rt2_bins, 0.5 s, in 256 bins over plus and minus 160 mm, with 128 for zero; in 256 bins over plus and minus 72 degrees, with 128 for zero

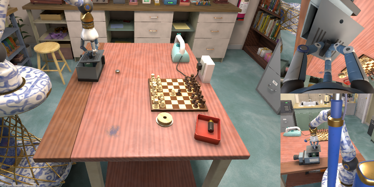R 414 250 159, 0 0 -100, 100 1 0, 10, tips 0 -17 146, 8 8 143, -7 8 143. Base. Camera 696 -724 637, -1 79 -61, 100 2 2

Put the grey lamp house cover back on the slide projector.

0 106 141 113 128 128 128 255 128 127 128 127 129 128 129 129 127 128 128 128
